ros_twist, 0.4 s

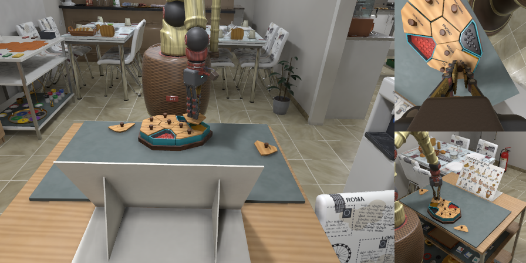R 489 133 124, 0 0 -100, -86 50 0, 13. Base. Camera 1496 195 599, -87 -4 -48, -7 100 3

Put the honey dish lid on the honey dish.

twist: {linear: {x: -0.030, y: 0.040, z: -0.041}, angular: {x: 0.00, y: 0.00, z: 0.02}}
gripper: {position: 0.000}
cmd_vel: {linear: {x: 0.000, y: 0.000}, angular: {z: 0.000}}
